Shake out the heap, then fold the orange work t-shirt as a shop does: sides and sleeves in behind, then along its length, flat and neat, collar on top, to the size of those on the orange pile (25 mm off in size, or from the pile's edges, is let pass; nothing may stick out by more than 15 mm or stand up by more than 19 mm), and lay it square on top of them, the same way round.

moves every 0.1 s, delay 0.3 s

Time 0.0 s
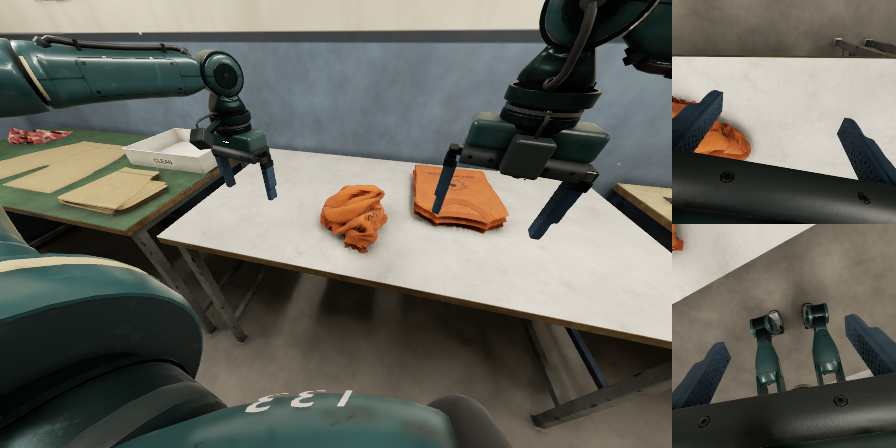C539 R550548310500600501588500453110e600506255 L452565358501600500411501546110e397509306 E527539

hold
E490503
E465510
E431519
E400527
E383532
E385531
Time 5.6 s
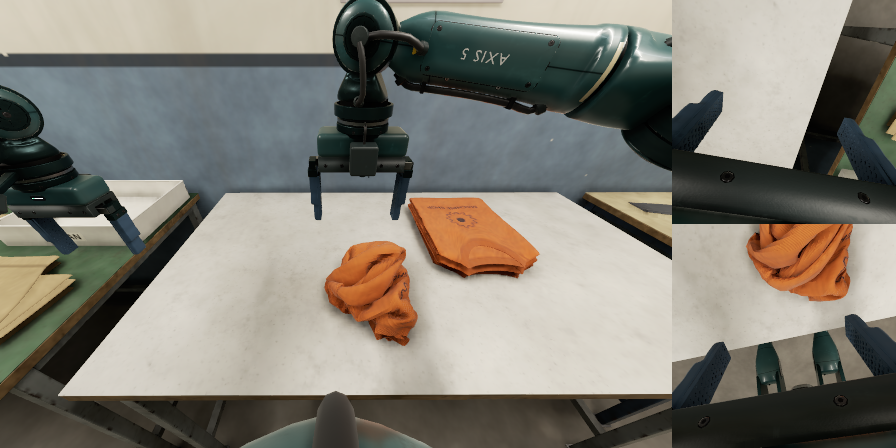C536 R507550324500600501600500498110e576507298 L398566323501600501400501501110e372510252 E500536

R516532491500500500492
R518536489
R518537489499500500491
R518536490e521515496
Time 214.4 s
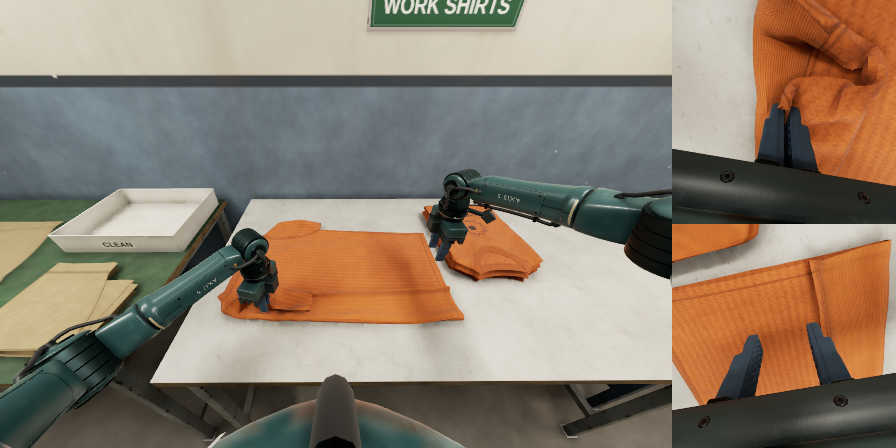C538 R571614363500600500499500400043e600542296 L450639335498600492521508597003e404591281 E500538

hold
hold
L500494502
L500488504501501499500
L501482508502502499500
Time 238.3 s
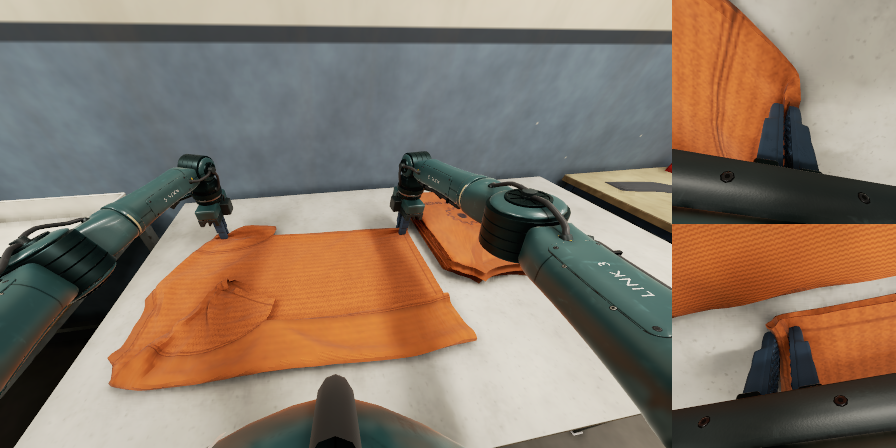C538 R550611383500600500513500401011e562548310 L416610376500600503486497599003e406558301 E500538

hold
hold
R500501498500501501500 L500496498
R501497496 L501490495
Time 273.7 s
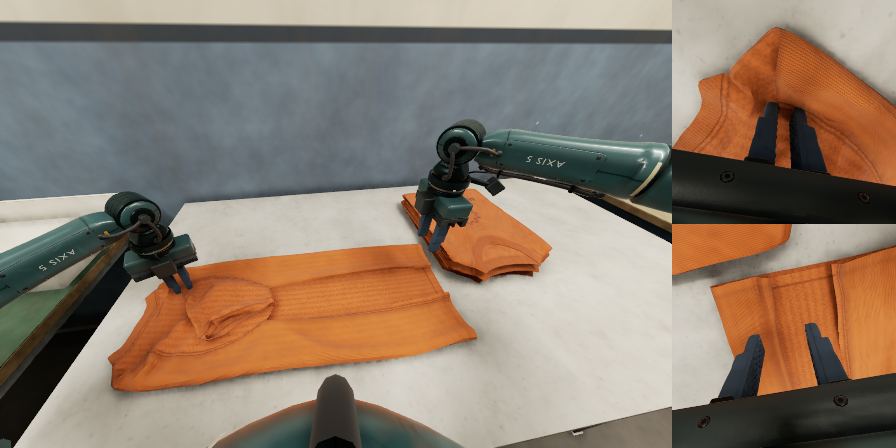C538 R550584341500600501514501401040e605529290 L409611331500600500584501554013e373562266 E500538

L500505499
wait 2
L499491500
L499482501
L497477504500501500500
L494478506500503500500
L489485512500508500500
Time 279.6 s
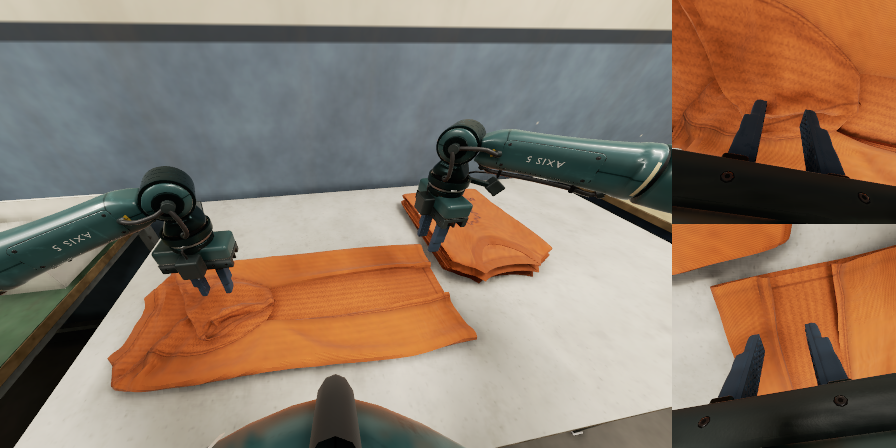C538 R550584341500600500514500401040e605529290 L441596317500600499599500514033e378555278 E500538

L504515499
L501505499500500500497
hold
L500499500500500500490
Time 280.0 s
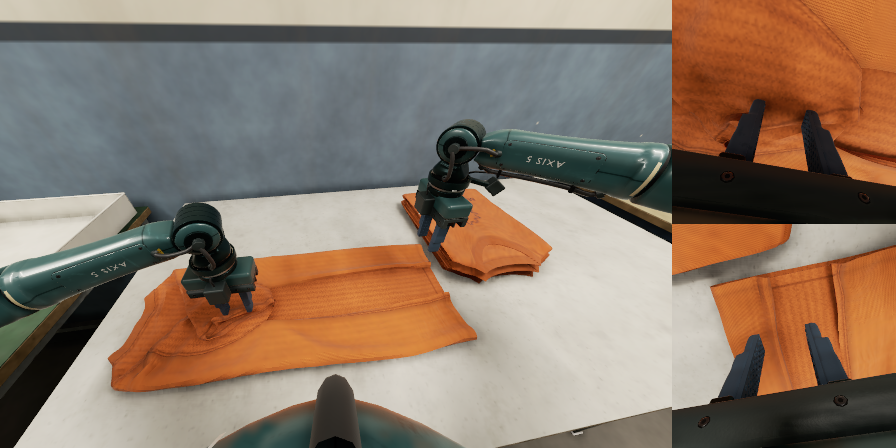C538 R550584341500600500514500401040e605529290 L448608315500600500599500514036e381561280 E500538

hold
L499500501500500500510
hold
L500500500
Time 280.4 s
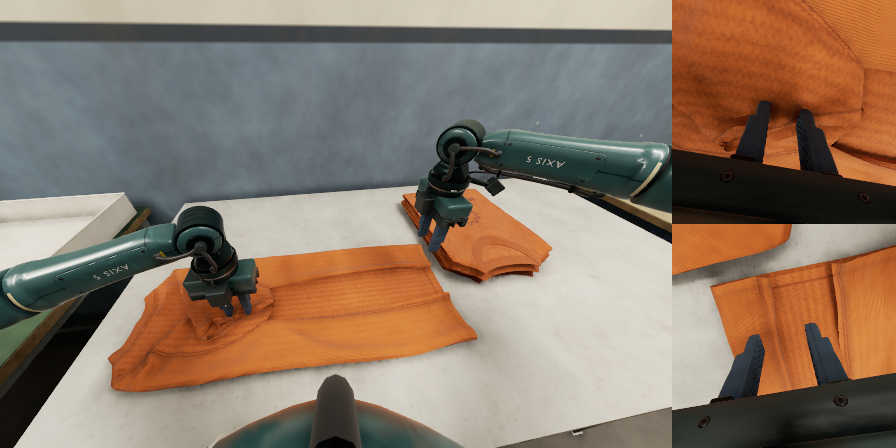C538 R550584341500600500514500401040e605529290 L448608315500600500599500514026e381562280 E500538

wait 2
L500502500
L500504500
L500505500
L500504500
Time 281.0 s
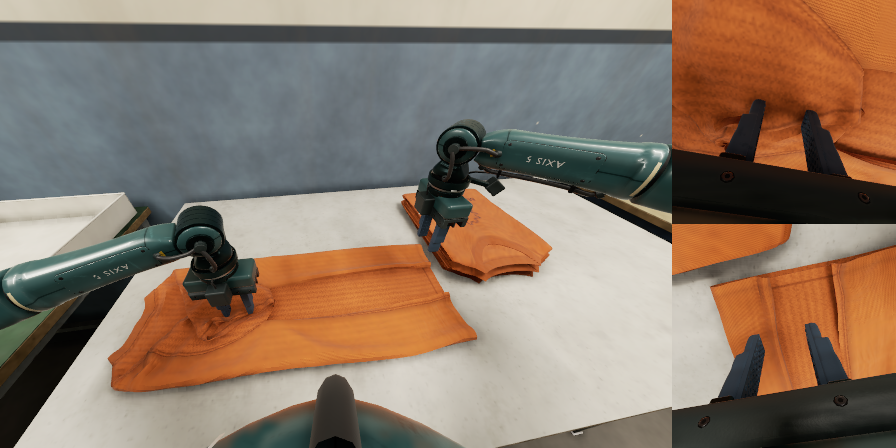C538 R550584341500600500514500401040e605529290 L448608315500600500599500514036e381561280 E500538

L500504500
L500505500
L500505500
hold
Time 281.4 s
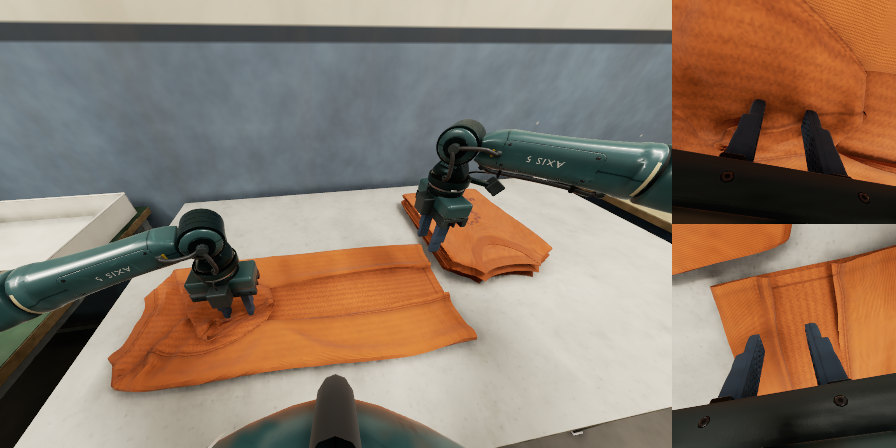C538 R550584341500600500514500401040e605529290 L448610315500600500599500514036e382562279 E500538

hold
L500504500
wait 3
R500500501499497500500 L500499500
R500501501499493500500 L500493499
R500501502500488500500 L501485499
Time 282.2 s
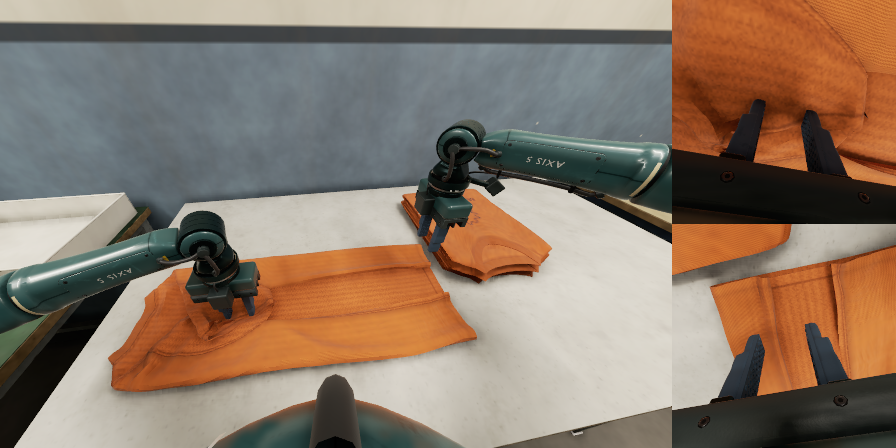C538 R550584341500600501514501401040e605529290 L448611315500600500599500514036e381562279 E500538

R501501503500485500500 L501478498500500501503
R501501504500483500500 L502477498
R501502504500483500500 L503481498
R501502505500484500500 L505484497
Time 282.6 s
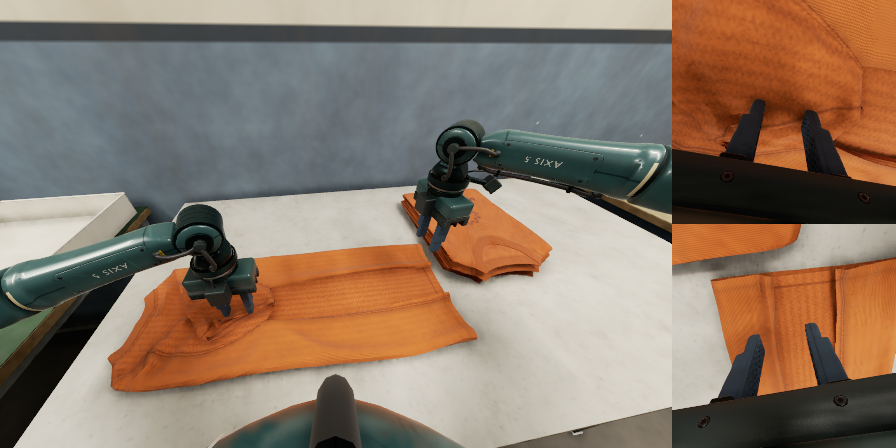C538 R550584342500600500526500403040e605529291 L448606314500600500599500514036e382561280 E500538

R501502505500484500500 L507485496
R501503506500483500500 L509485495
R501503507500483500500 L510486494e505490509
R501503508500484500500 L513487493e506485511
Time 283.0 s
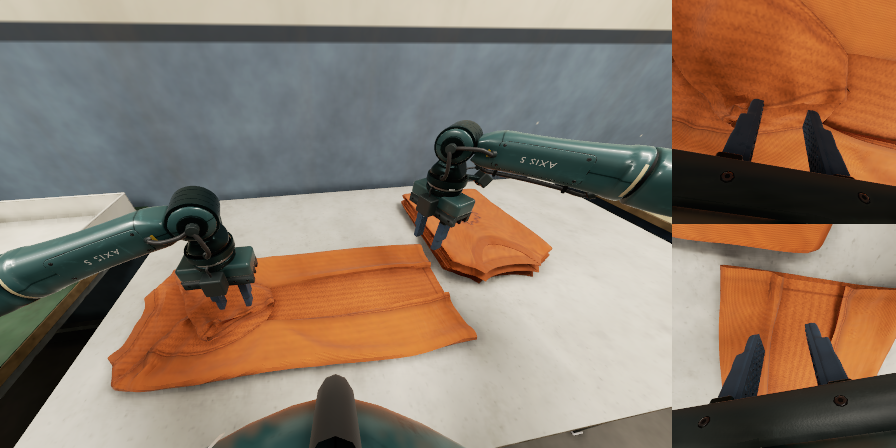C538 R551585344500600500548500412040e604530291 L449599313500600500599500514039e383559282 E500538

R502502508500484500500 L515488493e508485512
R502502509500483501500 L517490492e511487513
R502503510500483501500 L519492491e511489513
R501503511500484500500 L520493490e513486514
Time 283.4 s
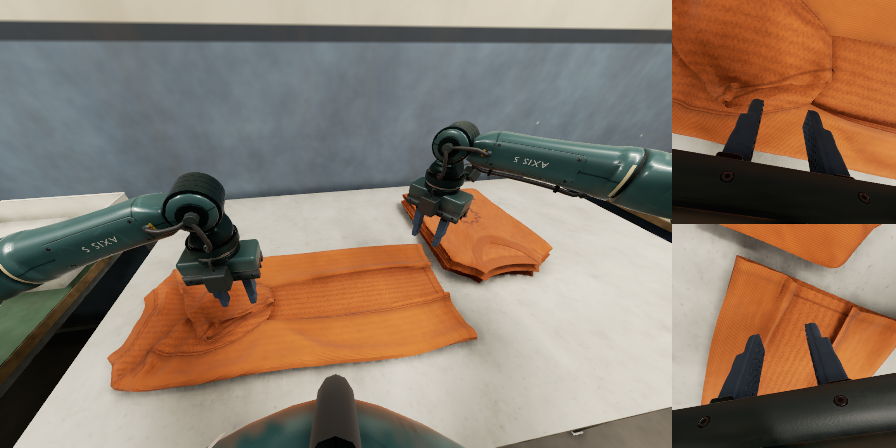C538 R551586346500600499567499426040e603531293 L454593311499600500599500514039e385555286 E500538

R501503511500484500500 L521494490
R501502509500487500500 L518496492
R501502506501491500500 L514498494
R501501503501495500500 L507499496
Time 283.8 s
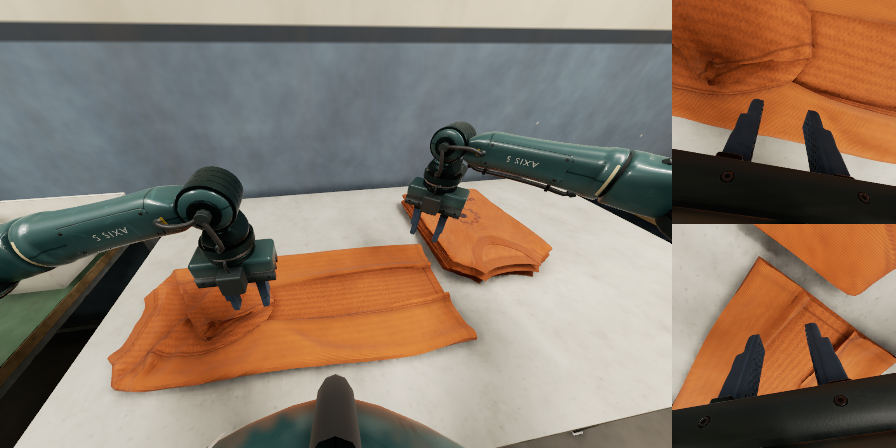C538 R552587351500600499583499444040e601532294 L462589307499600500599501514039e389549291 E500538

L503500498
hold
hold
hold
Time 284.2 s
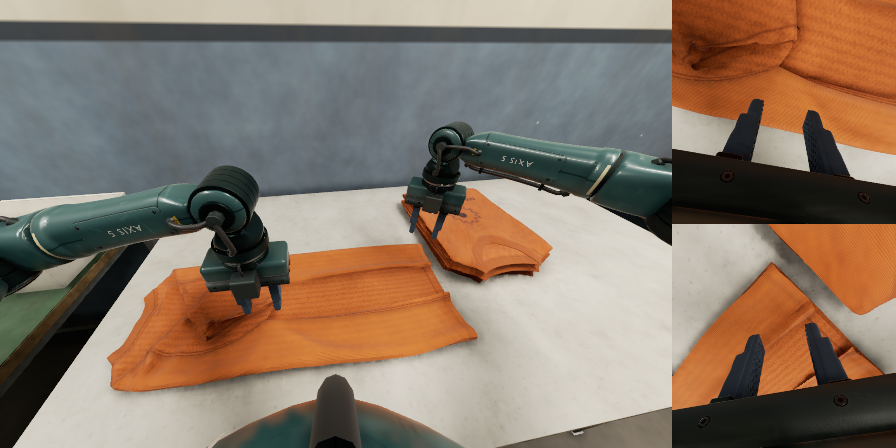C538 R552587353500600500589500455040e600533295 L467588304499600500599501514039e394548295 E500538

R499500500
B500498501
R498500500 B500497501
R497500499 B500495502
R496500498500501500500 B501494502
R495500498 B501493503
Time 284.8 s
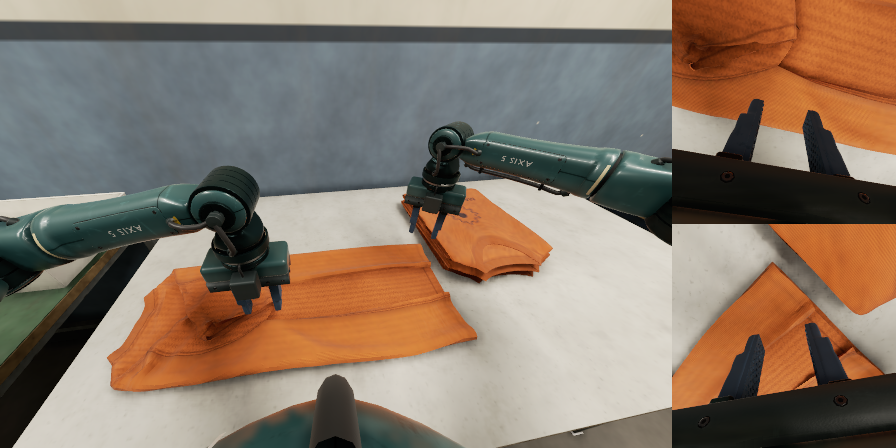C538 R552587353500600500589500455040e600533295 L467588304500600500599500514039e394548295 E500538

R495500499 B501492503
R494500498 B500491504
R494500498500501500500 B500490504
R493500498 B501489505
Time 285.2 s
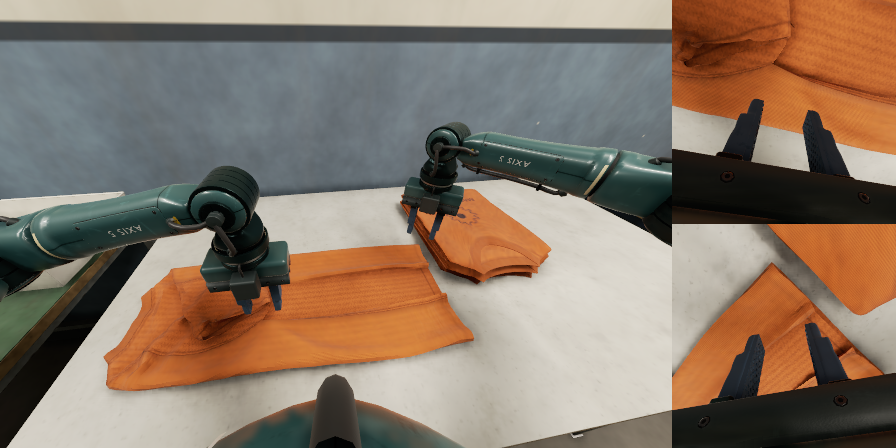C538 R550587352500600500589500454040e599533295 L467588304500600500599500514039e394548295 E500538

R492500498500501500500 B501488505
R492500497500501500500 B501487505
R492500497500502500500 B501486505
R491500497 L500500500 B501485506
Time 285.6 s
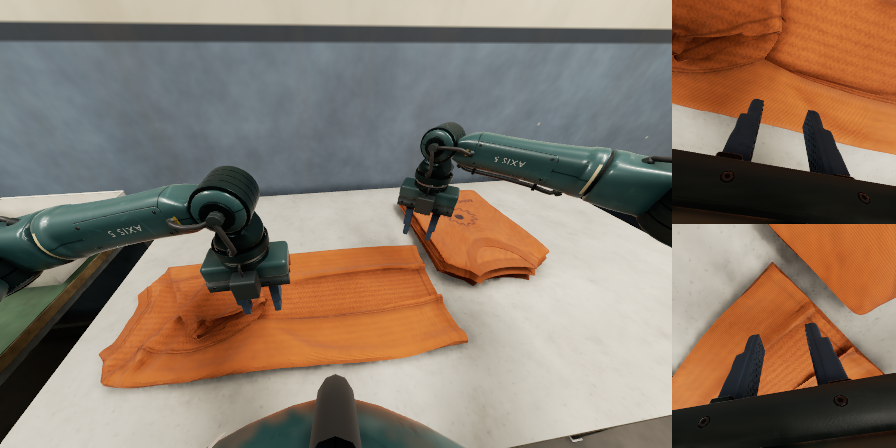C538 R547587351500600500588500453040e598533296 L467588304500600500599500514039e394548295 E500538

R490500497e495497503 B501485506
R490500496500501500500e495496503 B501484507
R490499497500502500500 B501484507
R490501497 B501483507
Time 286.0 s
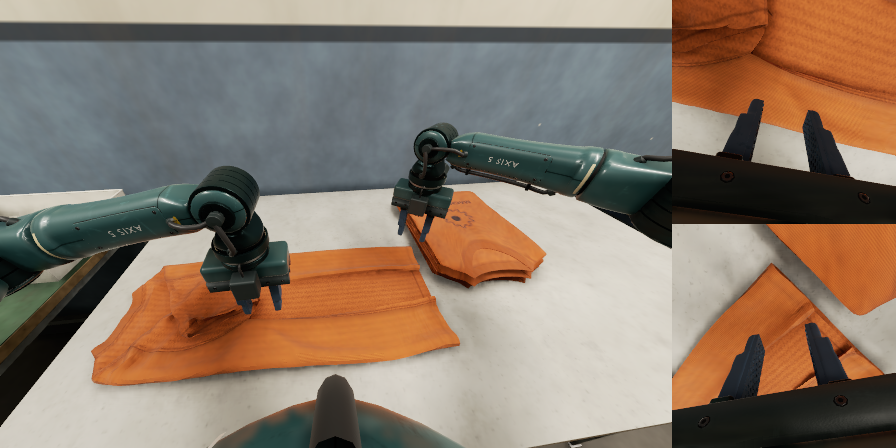C538 R544587350500600500587500451040e596532297 L467588304500600500599500514039e393548295 E500538

R489500497500501500500 B501483507
R489500497500501500500 B501482507
R489500497500502500500 B501482507
R488500496 B501482507
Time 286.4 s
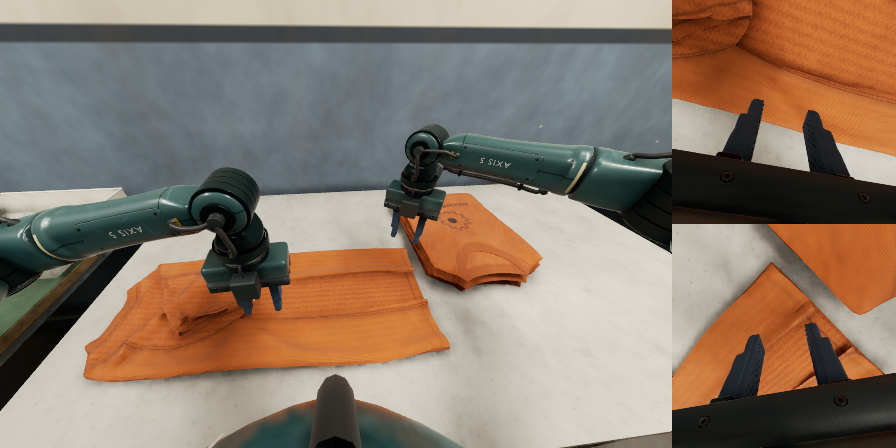C538 R540588349500600500586500450040e594532298 L467589304500600500599500514039e393548295 E500538

R488500497500501500500 B502483507
R488500497500501500500 B502482507
R490500497500502500500 B501482507
R490500497 B501483507
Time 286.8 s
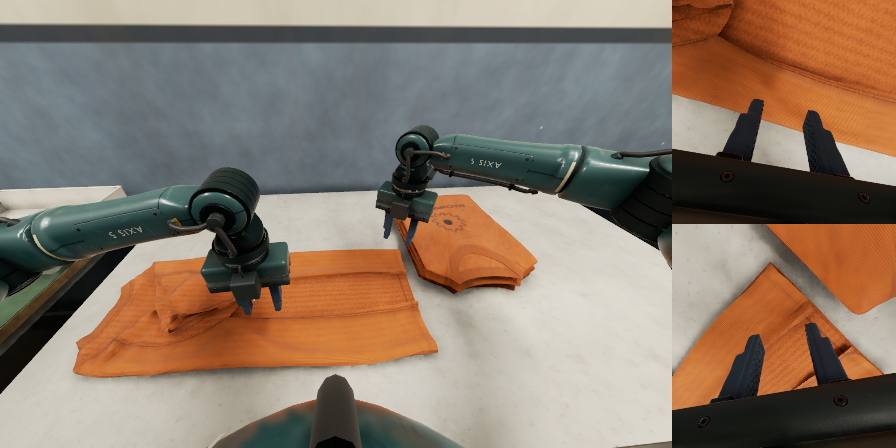C538 R535588348500600500585500448040e592532299 L467589304500600500599500514039e393548295 E500538

R489500497500502500500 B501484507
R488500498 B501484507
R491500498 B501484507
R491499498500501501500 B501485506
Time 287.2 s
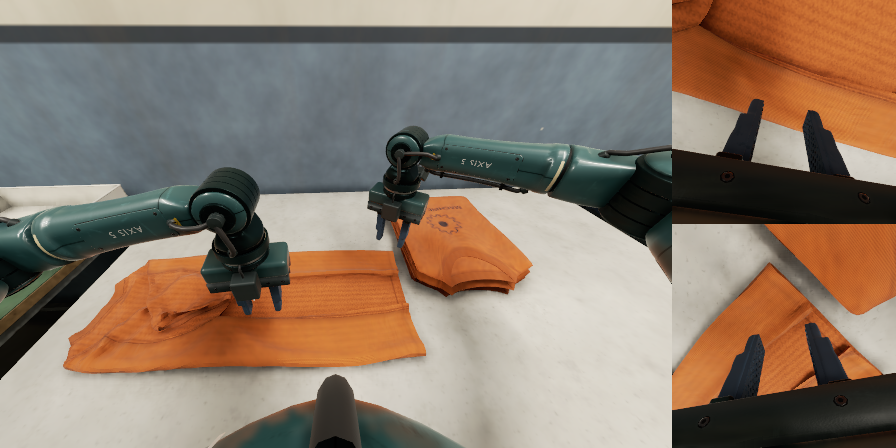C538 R530588347500600500584500446040e589532301 L467589304500600500599500514039e393548295 E500538

R491500498 B501486506
R491501498500501500500 B501486505
R492500498500501500500 B501487505
R493500499 B501488505
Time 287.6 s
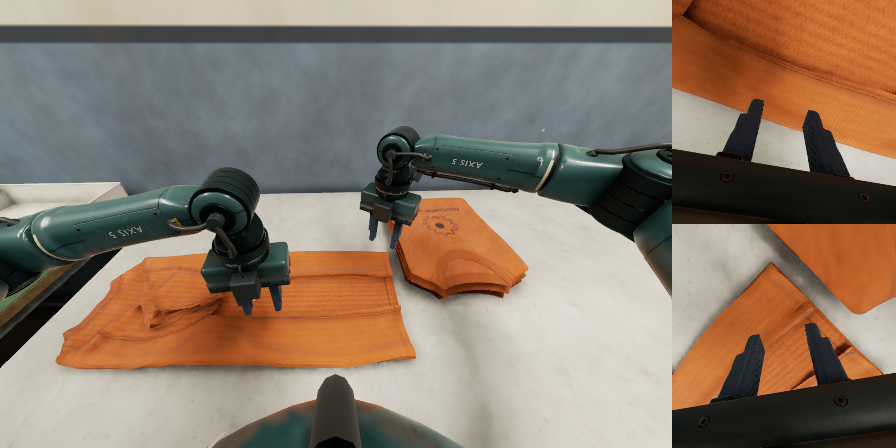C538 R526588346500600500583500444040e587531302 L467589304500600500599500514039e393548295 E500538

R493500499500501500500 B501490504
R494500498 B501491504
R495500499500501500500 B500492503
R495500499 B500492503
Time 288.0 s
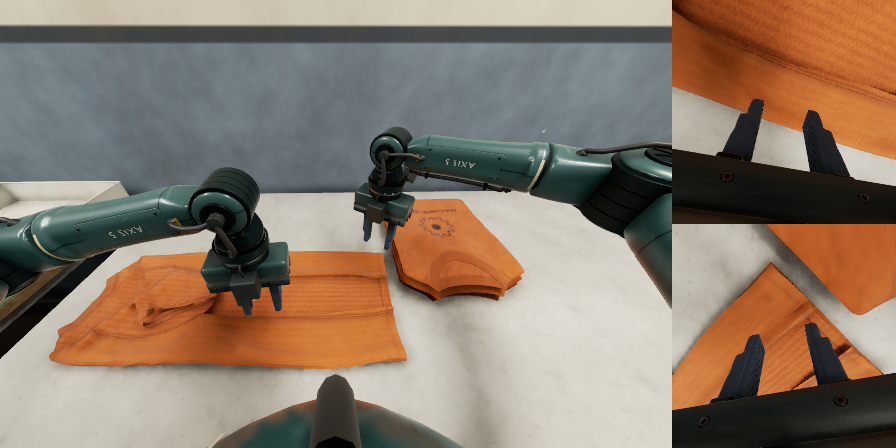C538 R523588345500600500582500443040e585532303 L467589304500600500599500514039e394548295 E500538

R496500499 B500493502
R497500499 B501495502
B500497502
R498500500500501500500 B500498501
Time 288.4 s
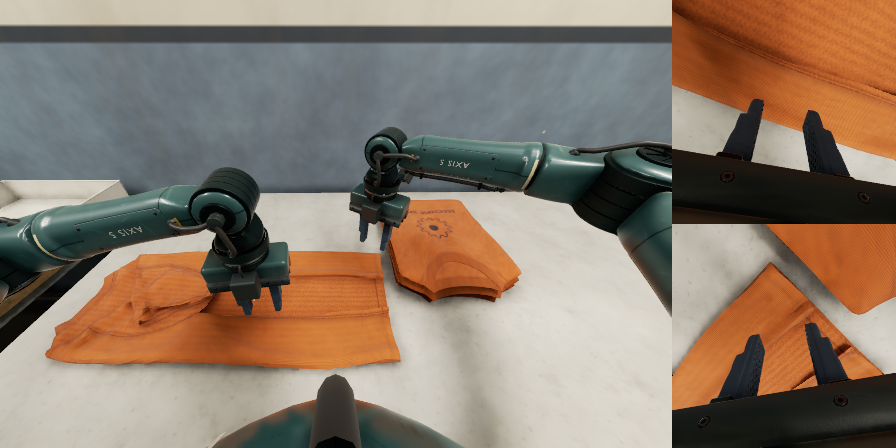C538 R521588345500600500582500442040e583532304 L467589304500600500599500514039e394548295 E500538

hold
hold
hold
hold
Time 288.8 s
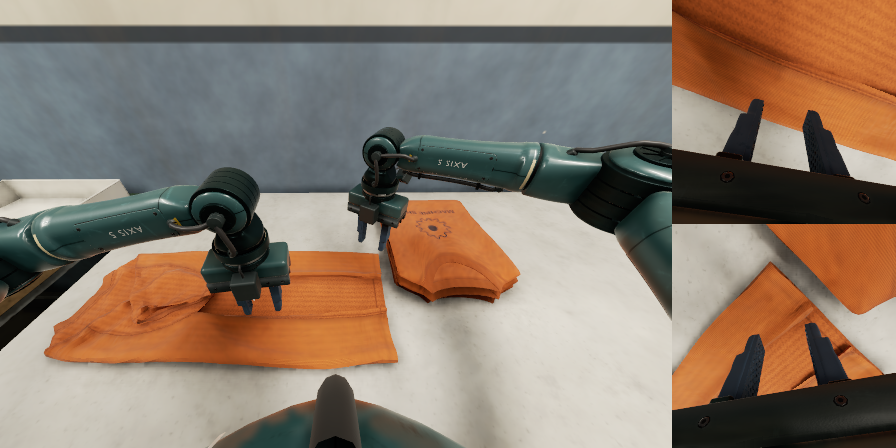C538 R520588344500600500581500442040e583532304 L467589304500600500599500514039e394548295 E500538

hold
R501500501500497500500 L509500499500501500500
R501501502500493500500 L519501497500502500500
R502502504500488500500 L531502495500504500500e526492518
R503503504500485500500 L539503494500505500500e535488522
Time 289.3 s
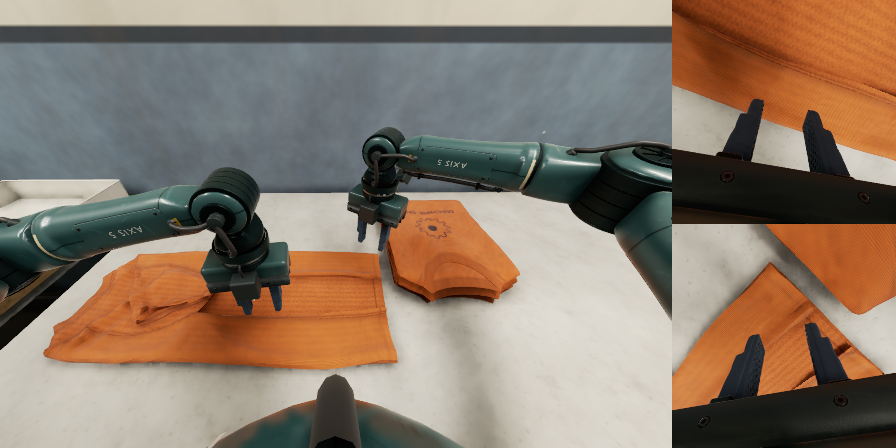C538 R520588344500600500581500442040e583531304 L467589304500600500599500514039e394548295 E500538

R503504504500484500500 L543504494500505500500e541492522
R504506504500484500500 L543505494500505500500
R503504505501484500500 L543505495500505499500
R503507504500484500500 L543508495500505499500
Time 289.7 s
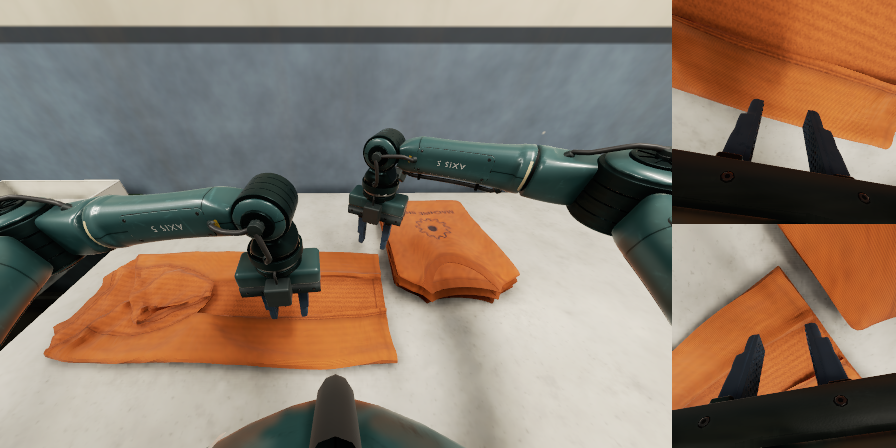C538 R521588346500600500590500457040e583531304 L481589302499600500600501508039e404545302 E500538

R503507504500486500500 L544509495500504499500
R503508504500487500500 L543510495
R503509503500488500500 L542513496500501500500
R502510503500489500500 L541515497
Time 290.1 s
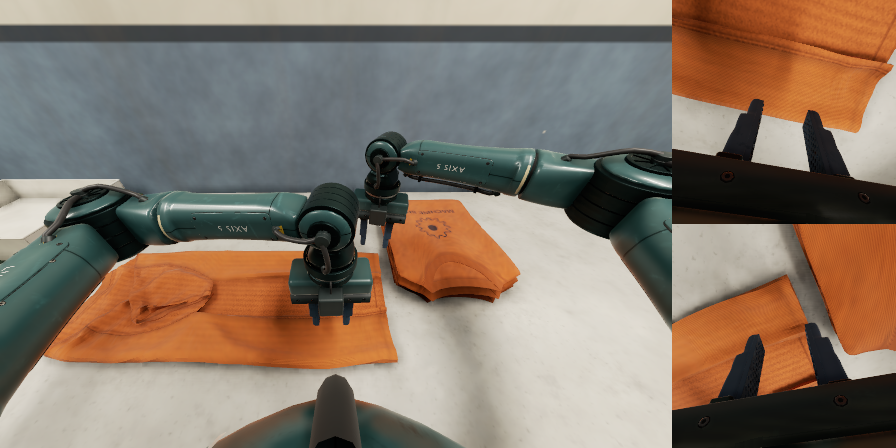C538 R522591348500600500598500479040e583534304 L499592300500600500600500501039e422546309 E500538

R502510502500492501500 L535515497
R501507502500494501500 L525511498501500499500
L512506500
R500501500 L504502500
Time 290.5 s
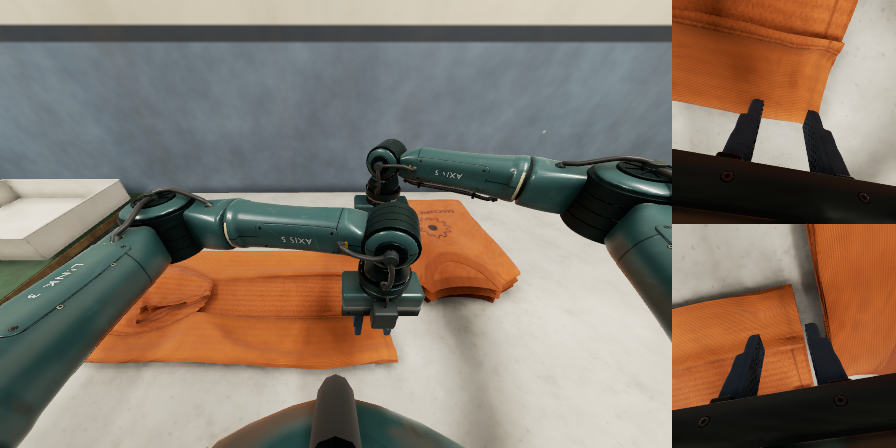C538 R523595349500600500600500496040e583536304 L516598298499600499600501500039e441548310 E500538

hold
hold
R500513500500500501500 L500509500500500502500
R500525500501500503500 L501517500500500504500
R500532500500500505500 L502522500500500505500
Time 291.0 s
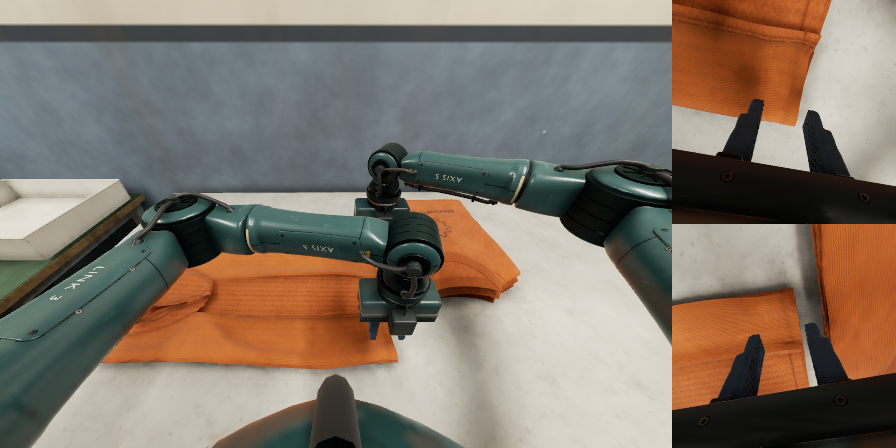C538 R524596349500600500600500499040e583537304 L521600298500600500600500500039e447550310 E500538

R500529500500500505500 L502520500500500505500
R500518501 L500513500
R500507500 L500505500
hold
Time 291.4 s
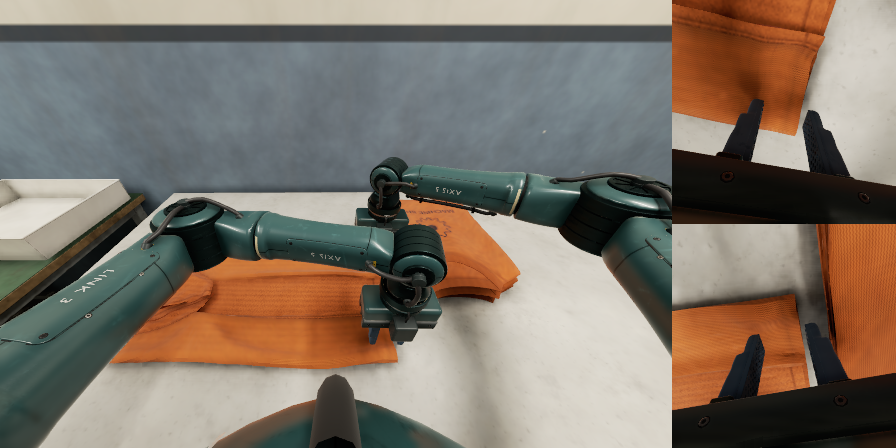C538 R523604349496600500600504499040e585542304 L521606298496600500600504500039e450552309 E500538

hold
hold
R500501500 L500501500
R500503500 L500502500
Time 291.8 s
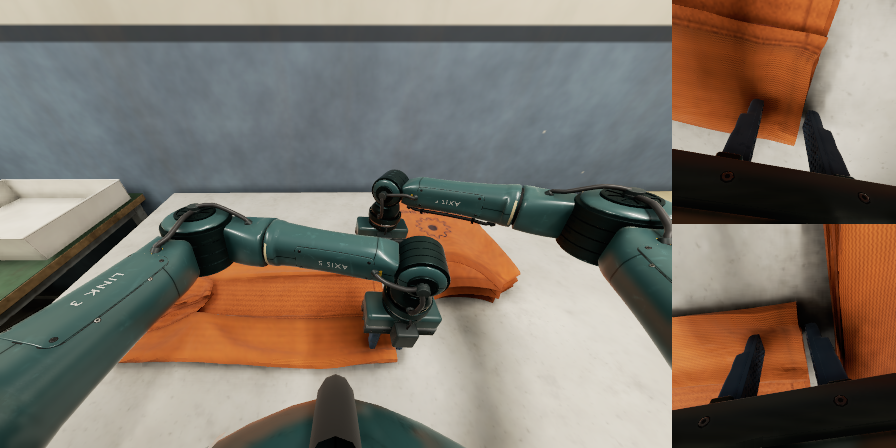C538 R523609349494600500600506500040e585544304 L521609298493600500600507500039e451553309 E500538

R500504500 L500503500
R499503500 L500503500
R499503500 L500503500
R500504500 L499503500
R500504501 L499503500
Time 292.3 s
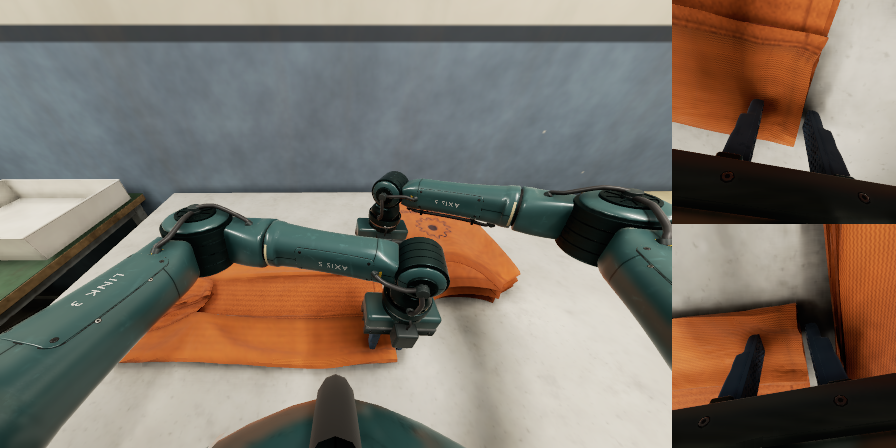C538 R524610349494600500600506500040e585545304 L521610298493600500600507500039e451553309 E500538

R500504500 L500503500
R500504500
hold
hold
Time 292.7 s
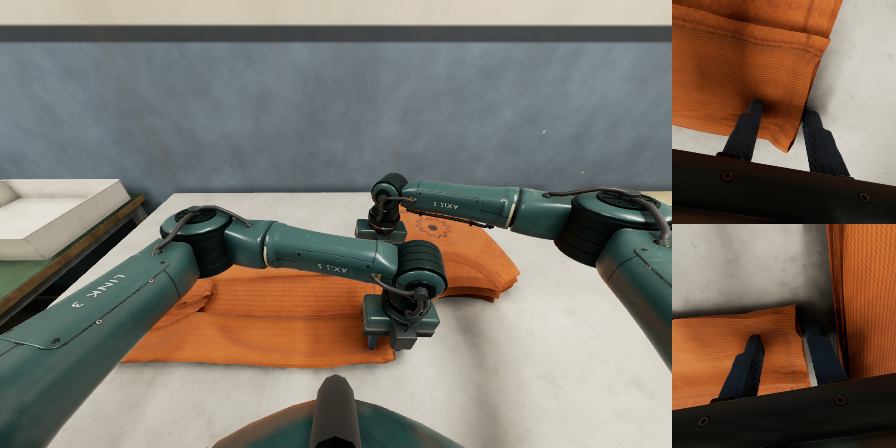C538 R523611350493600500600507500040e585545304 L521611298493600500600507500039e451554309 E500538

hold
L500502500
R500504500500500500494 L500502500500500500493
R499503500 L499502500
R499503500500500499490 L498502500500500500490
R499504500 L497502501
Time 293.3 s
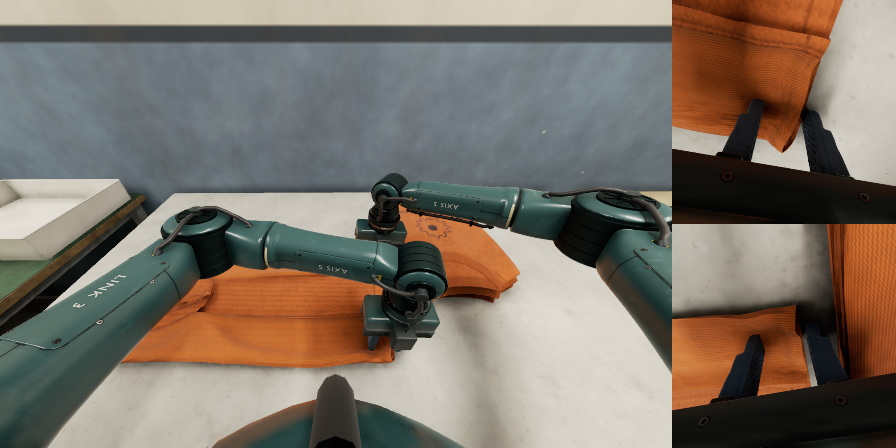C538 R523611350493600500600507500040e585545304 L521611298493600500600507500039e451554309 E500538

R499504500500500499493 L498502501500500499494
R498504500 L497502500
R499504500499500499494 L497503500499500500494
R498504500 L497503500
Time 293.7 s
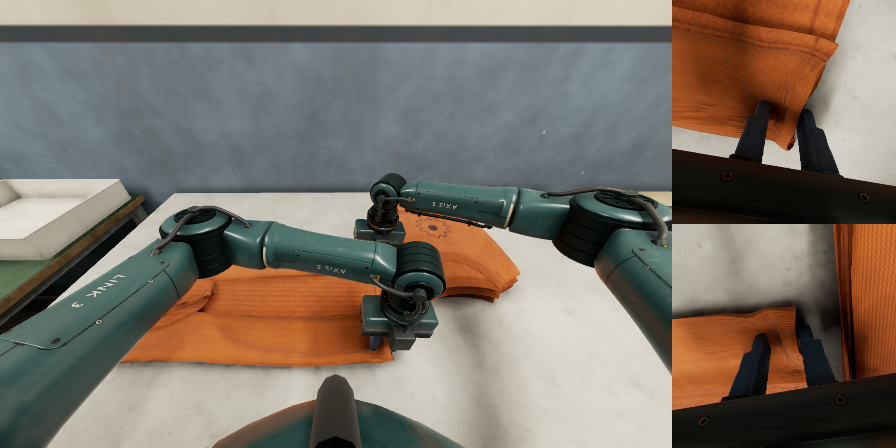C538 R522611350493600501600507500024e585545304 L520611298492600500600508500023e451554309 E500538

R499504500499500499494 L498502501500500500494
R498504500500500500500 L497502500
R499504500500500500494 L497503500500500500494
R498503500500500500494 L496502501500500500494
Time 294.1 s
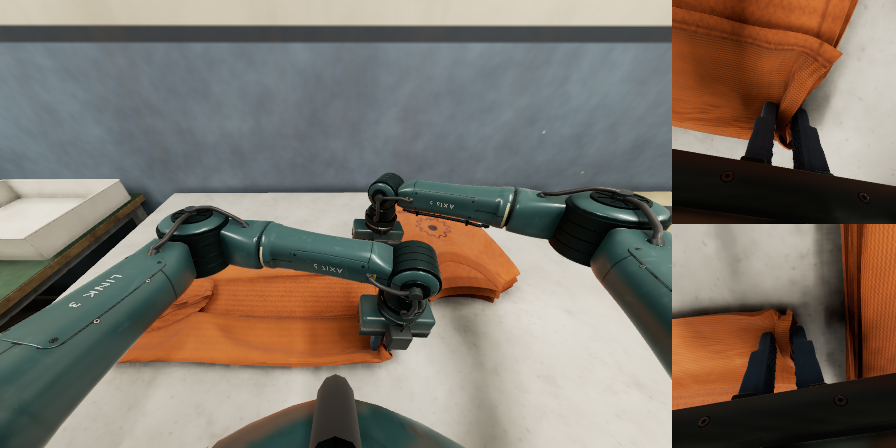C538 R521611350493600500600507500013e584545304 L519611298493600500600507499013e450554309 E500538

R497504500 L495503501
R497504500
R498503500 L498502500
R499503500500500499490 L499502500499500500490
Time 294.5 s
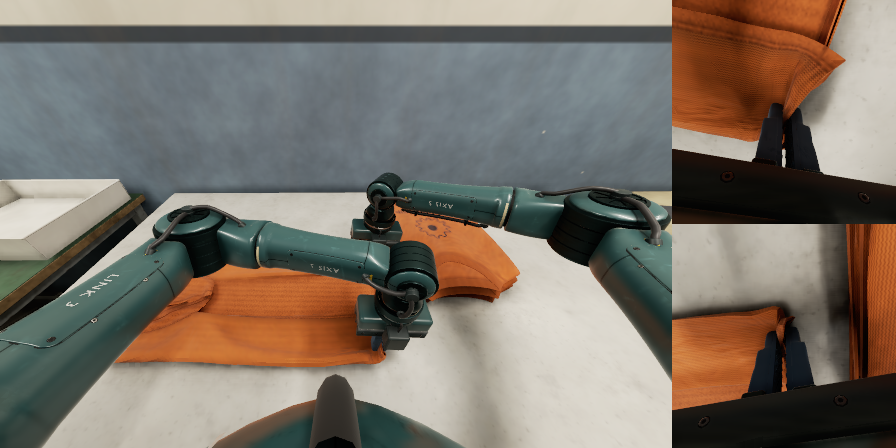C538 R520611350493600501600507500006e583545305 L518611298493600500600507499005e448554310 E500538

hold
hold
hold
R499496500500500501500 L498495500501500500500
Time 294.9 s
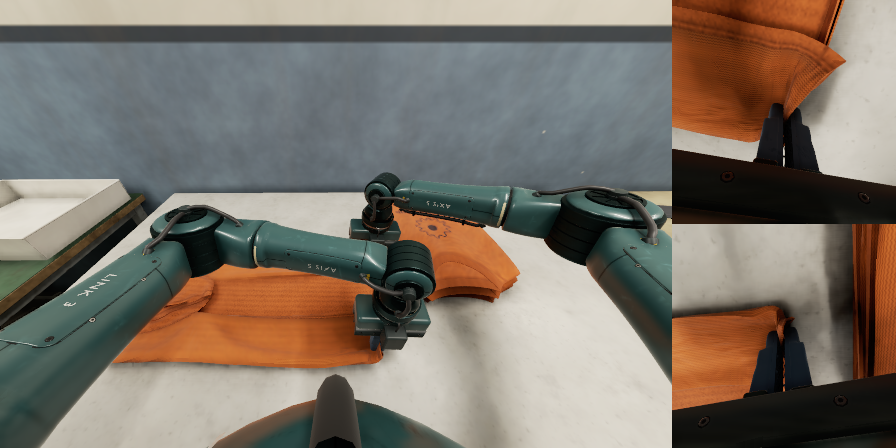C538 R520610350494600501600506500004e582545305 L518611298493600500600507499004e448554310 E500538

R497487500 L496486500501500501500
R494476500501501501500 L493475501502500501500
R491468500502501502500 L491467501503500501500
R488465500502500502500 L488464500503500502500
R486466500502500501500 L486466500503501502500e491472502
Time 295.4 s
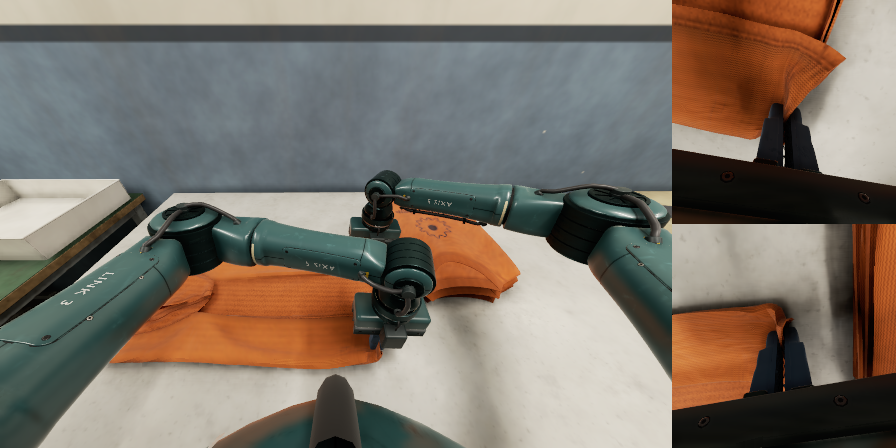C538 R519608349493600501600507500004e583544305 L517608297493600501600507499004e447552310 E500538

R482468500503500501500e494490501 L482468501502501502500e487465501
R478469500503500502500e487484503 L479469501502500502500e483466500
R476470501503500502500 L476470500503500502500e480465497
R474470502503501501500 L474471500503500501500e477468495
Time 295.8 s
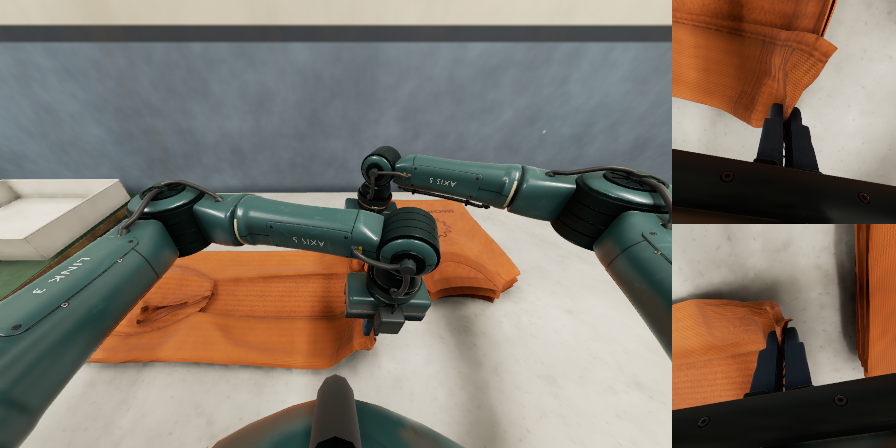C538 R515595350491599504600509499004e581538305 L512595298491599505600509499004e444544311 E500538

R473472500503501501500 L474471500503500501500e475471494
R473473501503500501500 L474472501502500501500e474469491
R473474501503500501500 L473474501502500502500e474471489
R472474501503500501500 L472475500502500502500e473478489
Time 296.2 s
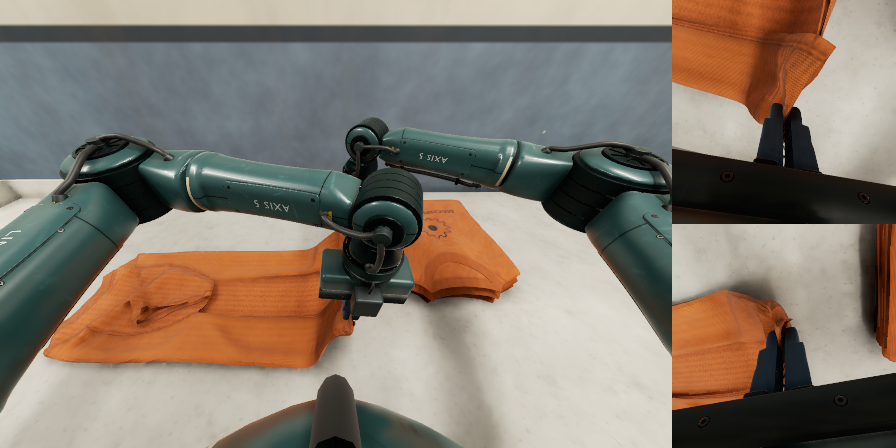C538 R505582350489599508599512499004e575532307 L503582298489599509599511499004e436529310 E500538

R471475500503500501500 L471476500503501501500e471476485
R470476500503500501500 L470476500503501501500e469474482
R469478500503501501500 L469477500503500501500
R469478501503501501500 L469478500502500501500
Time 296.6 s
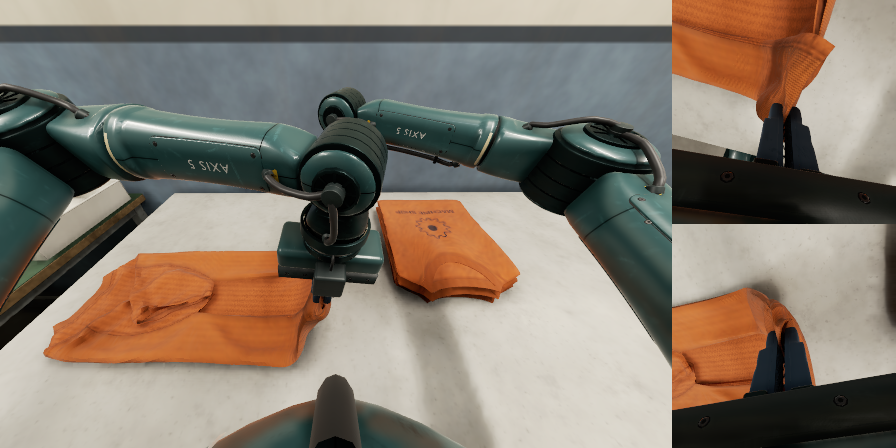C538 R494571350487598512599513499004e566526308 L492571298487598513599513500004e425518306 E500538

R469478501503500501500 L468479501502500501500e468486478
R469479501 L469479501502500501500e468485476
R468480501502500500500 L468479500502500500500e468492476
R468482501503501500500 L469481500e469494475
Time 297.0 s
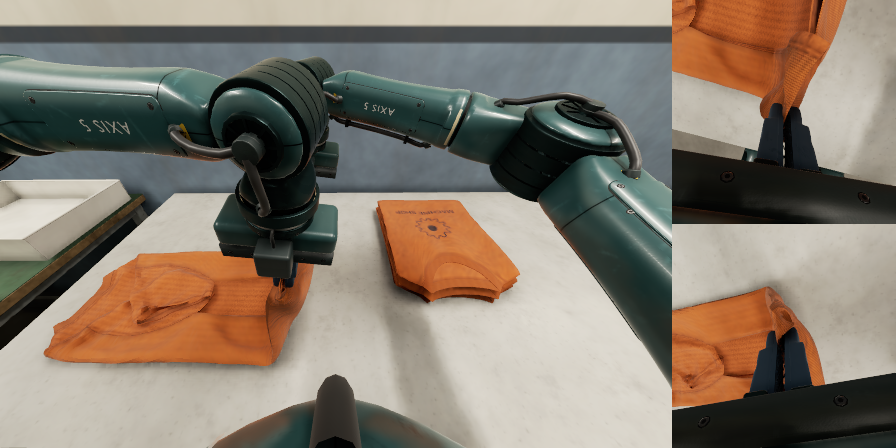C538 R481562350486598516599514499004e554521307 L479561298487598517599514499004e412511299 E500538

R473486500 L474486501501500500500e475492475
R481489500 L481489500e483494481
R490494501 L490494500501500501500
hold
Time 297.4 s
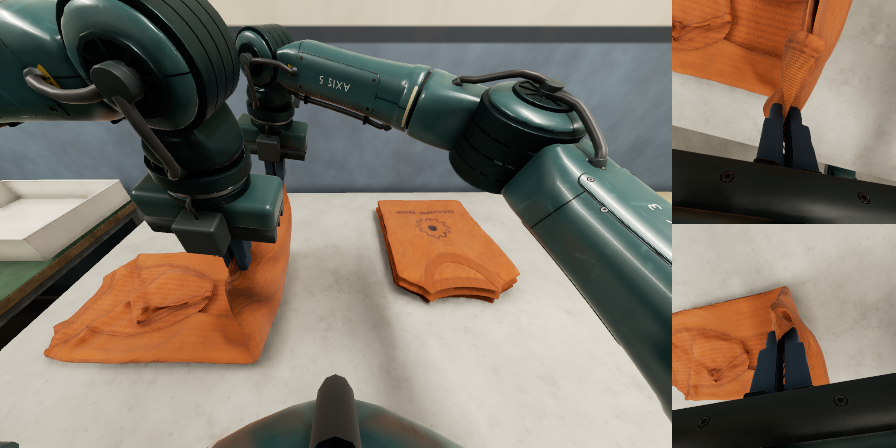C538 R468553351486597519599514499004e539517304 L466553299487597520599514499004e398507288 E500538

hold
R501500500
hold
hold
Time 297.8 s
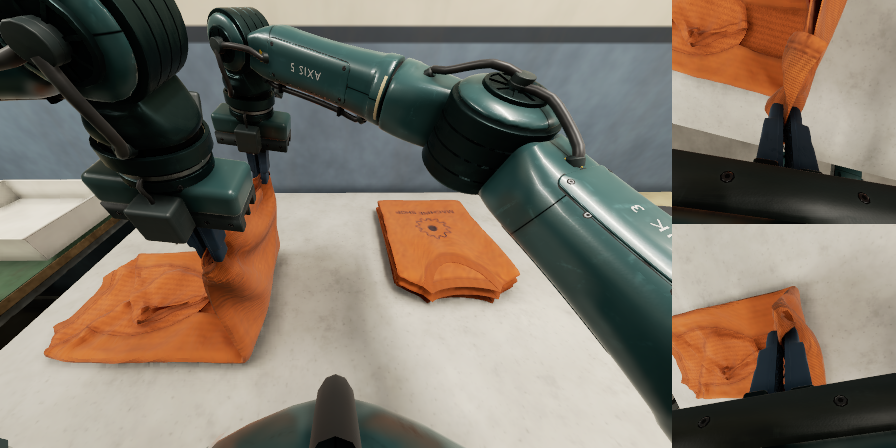C538 R463550351486597520599514499004e532516302 L461550299486597521599514499004e394505284 E500538

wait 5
R501500501 L501500500
R504500501 L503500501 B500502502
R506500501 L505500501500501500500 B500503503
R508500501500501500500 L506500502 B500505504
R511500502 L509500502500501500500 B499506505
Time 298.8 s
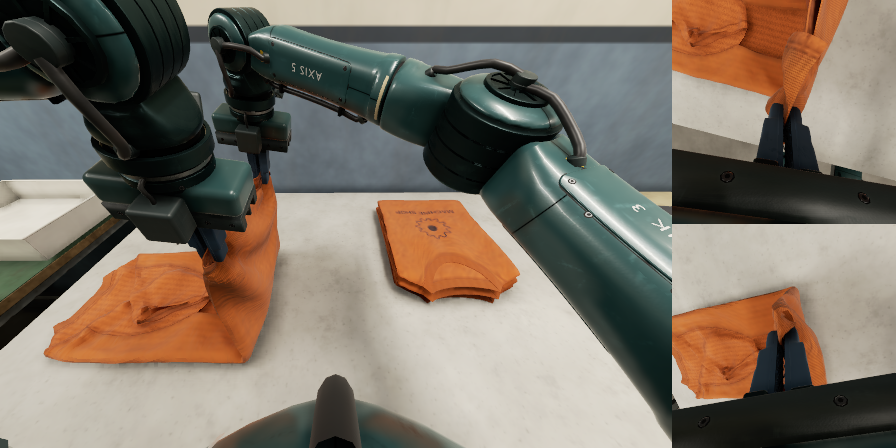C538 R463550351486597520599514499004e532516302 L461550299486597521599514500004e394505284 E500538

R514500502500501500500 L511500502500502500500 B499507507
R516500502500502500500 L513500502 B499508509
R518500503 L515500503500502499500 B500509510
R521500503500502500500 L517500503500502500500 B499511511
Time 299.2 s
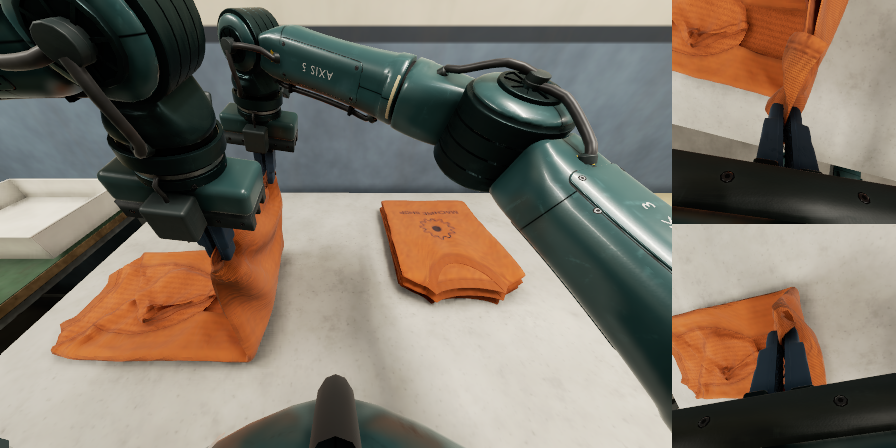C538 R466550351486597520599514498004e536516303 L464550299486597521599515498004e396504285 E500538

R522500503500502500500 L518500503500502500500 B499512511
R524500502500503500500 L520500503501503500500 B499513513
R526500503500503499500 L521500504501503499500 B499513514
R528500503500503499500 L523500504500503499500 B499514515
